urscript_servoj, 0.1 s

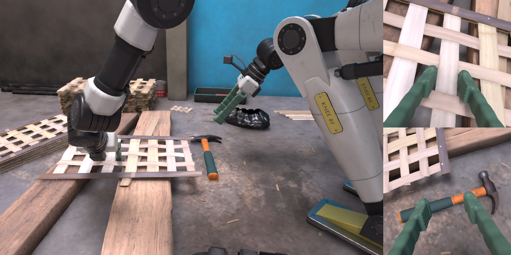R joints 59 7 -77 79 12 -45 24, 482 106 165, 43 40 -81, 71 -70 3, 50. L joints 73 26 -104 12 27 35 -97, 620 438 67, 54 -43 -72, -60 -80 3, 31. Torso joints 24. Camera -146 745 535, 70 -58 -42, -64 -77 0
servoj([1.0266, 0.1245, -1.3498, 1.3794, 0.2041, -0.7802, 0.4191]) # right
rq_move(152) # right
servoj([1.2661, 0.4575, -1.8206, 0.2010, 0.4758, 0.6076, -1.6926]) # left
rq_move(192) # left
set_torso([0.024])

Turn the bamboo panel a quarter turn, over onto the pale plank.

servoj([1.0268, 0.1247, -1.3490, 1.3801, 0.2029, -0.7820, 0.4191]) # right
servoj([1.2672, 0.4560, -1.8118, 0.1996, 0.4596, 0.6108, -1.7126]) # left
rq_move(210) # left
